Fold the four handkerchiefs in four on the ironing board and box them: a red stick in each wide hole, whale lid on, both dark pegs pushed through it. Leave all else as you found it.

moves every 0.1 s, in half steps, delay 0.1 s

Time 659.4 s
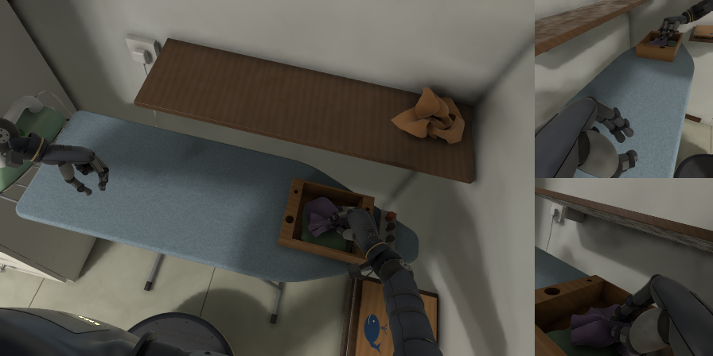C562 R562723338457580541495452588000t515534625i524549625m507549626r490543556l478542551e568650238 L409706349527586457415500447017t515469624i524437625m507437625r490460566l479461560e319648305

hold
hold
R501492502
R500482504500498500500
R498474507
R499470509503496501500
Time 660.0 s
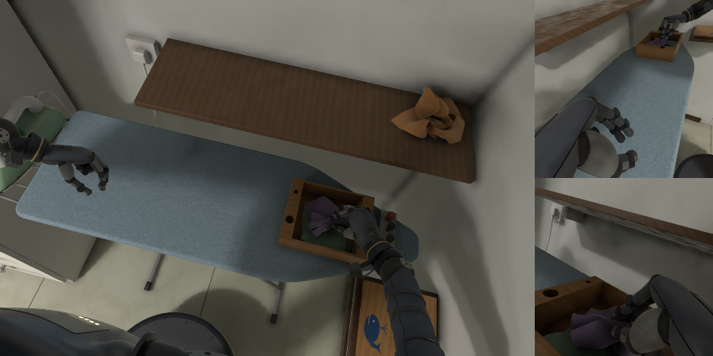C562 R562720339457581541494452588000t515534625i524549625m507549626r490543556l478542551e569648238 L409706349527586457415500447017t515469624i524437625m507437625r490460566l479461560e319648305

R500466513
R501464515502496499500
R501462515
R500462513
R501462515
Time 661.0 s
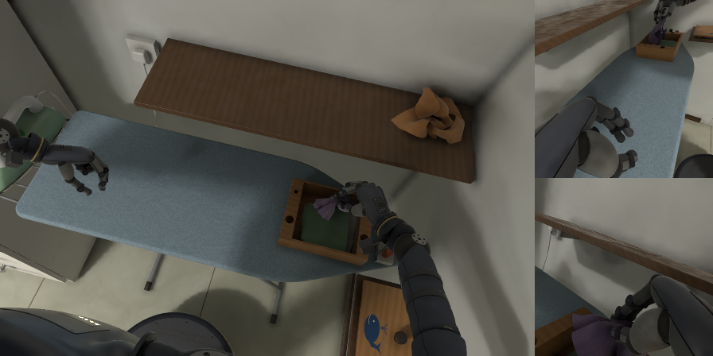C562 R562701347455580540492452587000t515534625i524549625m507549626r490543556l478542551e572639240 L409706349527586457415500447017t515469624i524437625m507437625r490460566l479461560e319648305

R505470519498500501500
R503478518
R501484515498500501500
R502488510
hold
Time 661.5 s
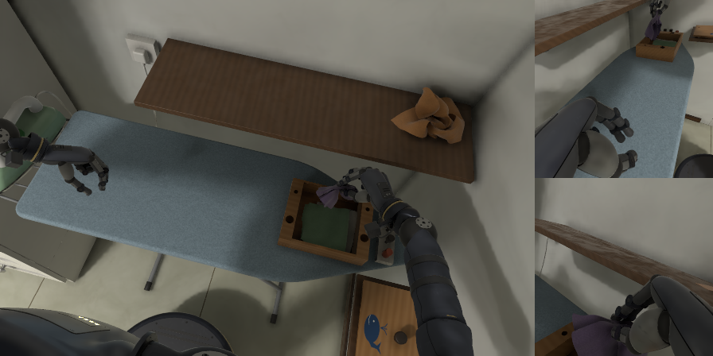C562 R563694352455581538491454588000t515534625i524549625m507549626r490543556l478542551e573637243 L409706349527586457415500447017t515469624i524437625m507437625r490460566l479461560e319648305

hold
hold
hold
hold
hold
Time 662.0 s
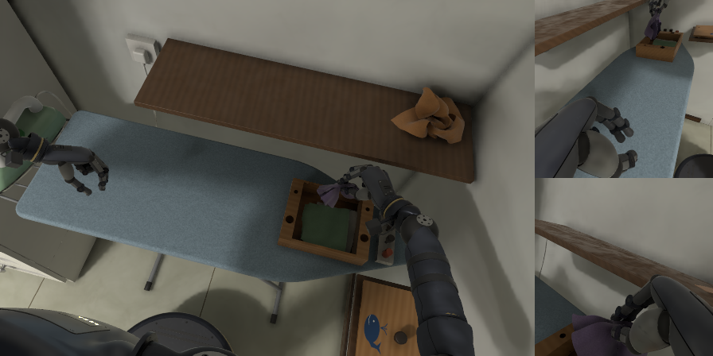C562 R563694352455581538491454588000t515534625i524549625m507549626r490543556l478542551e573637243 L409706349527586457415500447017t515469624i524437625m507437625r490460566l479461560e319648305

hold
R500498500
R501500502
R503502503
R507506506
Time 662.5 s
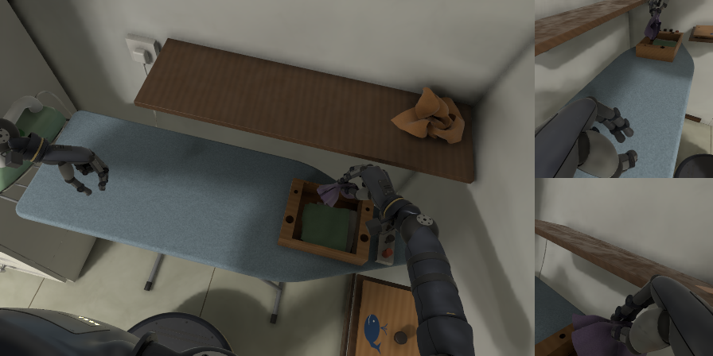C562 R563694353455581538491454588000t515534625i524549625m507549626r490543556l478542551e573638243 L409706349527586457415500447017t515469624i524437625m507437625r490460566l479461560e319648305

R512510508
R514514508
R511518507502502499500
R506522504504502499500
R501526497507502497500
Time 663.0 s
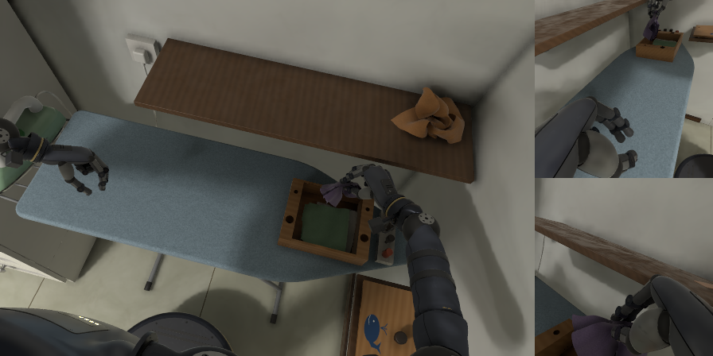C562 R566698355455580539492453588000t515534625i524549625m507549626r490543556l478542551e571641246 L409706349527586457415500447017t515469624i524437625m507437625r490460566l479461560e319648305

R498524494511502496500
R493522488514502497500
R492518484514504497500
R490518480512504498500
R492516478512504498500
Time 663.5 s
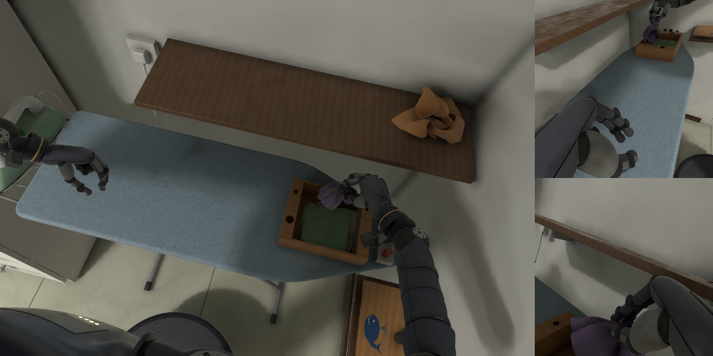C562 R565704352459577549493444582000t515534625i524549625m507549626r490543556l478542551e570647242 L409706349527586457415500447017t515469624i524437625m507437625r490460566l479461560e319648305

R490516480511504496500
R490516480509504497500
R489516481510502498500
R489516481510502498500
R489516483509504497500
